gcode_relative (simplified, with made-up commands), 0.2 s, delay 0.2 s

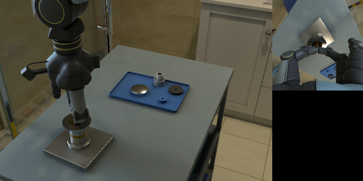R 754 260 954, 0 0 -100, 79 -61 0, 0, tips 0 -14 157, 30 104 172, 0 8 159, -30 102 173. Camera 290 726 1462, 44 -70 -57, -85 -53 0

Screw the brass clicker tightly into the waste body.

G91 G1 X-0.9 Y-1.1 Z0.0 A0.0 B-0.1 C-21.4 S0.0
M100 (thumb) 0.0 0.0 -1.0
M100 (index) 0.0 -1.6 0.6
M100 (middle) 0.0 -1.0 -1.0
